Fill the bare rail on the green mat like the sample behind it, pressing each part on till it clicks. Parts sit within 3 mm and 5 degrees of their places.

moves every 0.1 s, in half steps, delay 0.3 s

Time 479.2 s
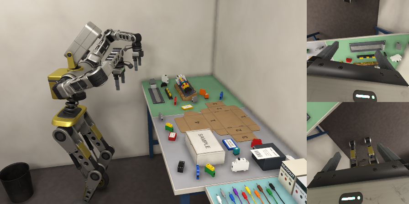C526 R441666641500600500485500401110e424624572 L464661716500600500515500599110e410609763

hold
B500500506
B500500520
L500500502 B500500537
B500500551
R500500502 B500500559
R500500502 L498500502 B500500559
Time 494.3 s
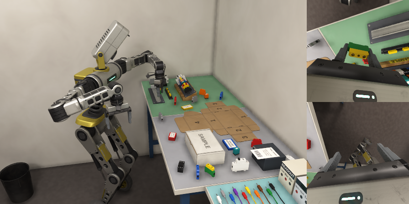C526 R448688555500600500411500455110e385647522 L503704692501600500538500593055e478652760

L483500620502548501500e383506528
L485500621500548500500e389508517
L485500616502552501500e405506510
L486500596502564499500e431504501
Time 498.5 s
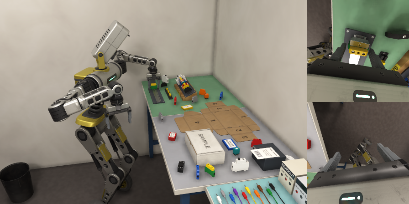C526 R448688555500600500411500455110e385647522 L491718764501600499599499517069e419654773

L536458548500462500500e534500504
L533482545501438498500
L526494539504424495500
L523498534506416493500
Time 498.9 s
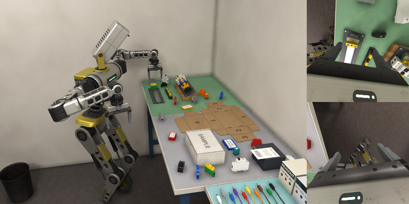C526 R448687555500600500411500455110e385647522 L496703771501600499597499525092e422654774

L525498536506414493500
L527498541507414496500e526500503
L532500549509414496500e539502501
L536500556509412498500e548500500
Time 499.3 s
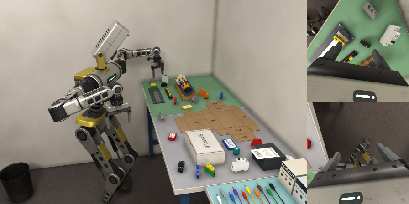C526 R448687555500600500411500455110e385647522 L502701781504600504560494580092e428652775

L537500559509412498500
L539500559508414500500
L537500559508416502500
L533500551508424502500
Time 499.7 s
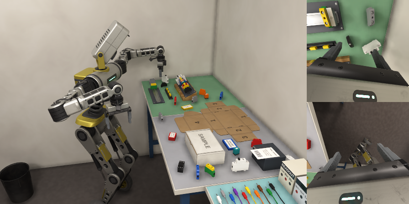C526 R448687555500600500411500455110e385647522 L510701793500599512497488599092e439652775

L526500541506438502500
L517500526502460501500
L507502510501484498500
hold
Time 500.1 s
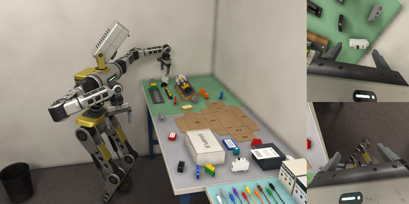C526 R448687555500600500411500455110e385647522 L516701804490599513444483581092e454652772

L498500501502500501500
hold
hold
L497524512500506500500
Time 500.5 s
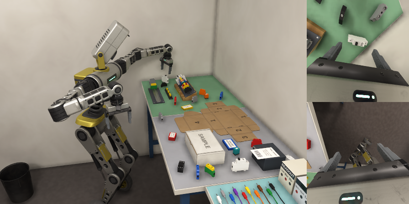C526 R448687555500600500411500455110e385647522 L517701806490599513438483577092e456652771

L494550521500512500500
L495568515
L499574504
L500564500
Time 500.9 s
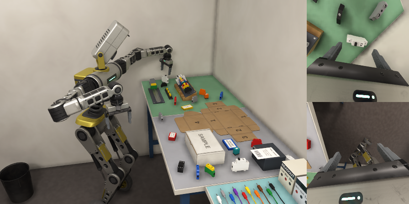C526 R448688555500600500411500455110e385647522 L517705808489598514440483578092e457652771

L500548500
L502526499
hold
hold
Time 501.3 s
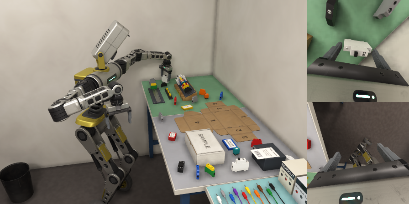C526 R448687555500600500411500455110e385647522 L516720809489598514442483579092e458653771

L498498501500500500460
L498500499500500500460
L500500500500500500460
L499504502500500500490
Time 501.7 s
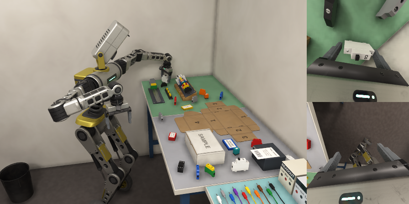C526 R448687555500600500411500455110e385647522 L516722809490598514442483580092e458653770

L501512504502500501490
L499512504502500501490
L501512504504500501490
hold
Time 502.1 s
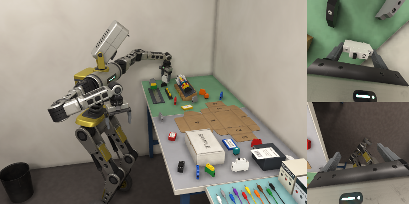C526 R448688555500600500411500455110e385647522 L516720808491599513442484580081e458653771

hold
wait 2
L498472499500500500500
L494430492
L481404465498500499500e454494516
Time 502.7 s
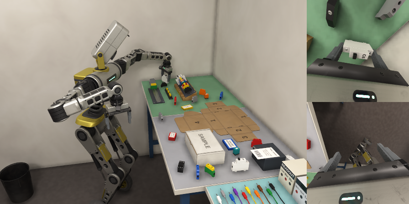C526 R448688555500600500411500455110e385647522 L516720808491599513442484580080e458653771

L469406443496506499500e441500516
L468436445494536498500e440502514
L474468455494570498500
L479486458496588499500
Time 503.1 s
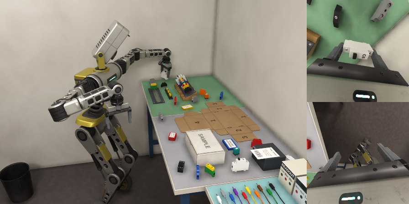C526 R448687555500600500411500455110e385647523 L515708805491599513442485580080e452652772

L479494456496594501490
L475498449495594503490e453506505
L469498441496594501490e451508502
L467500440496594501500e454506501
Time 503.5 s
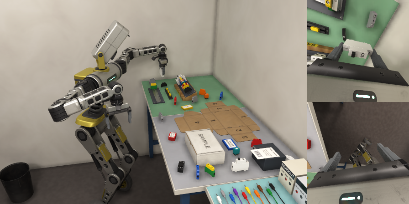C526 R448687555500600500411500455110e385647523 L508698793500599512492488599079e437651775

L469500443497594503500e461504499
L475500451499594502500e470504497
L478502456498592499500e470502497
L474504453498582499500e472506496
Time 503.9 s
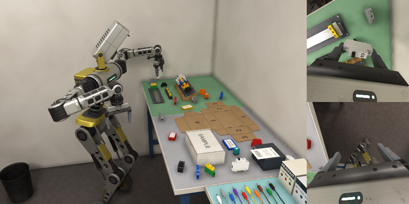C526 R448688555500600500411500455110e385647522 L502698780506600508560490580079e426653774

L470508445500566500500
L468518445500538500500
L470526452
L482518470
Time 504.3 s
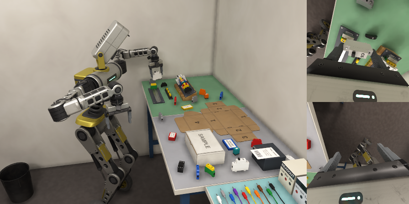C526 R448687555500600500411500455110e385647522 L497698769509600502596491527079e420654773

hold
hold
hold
L500500500
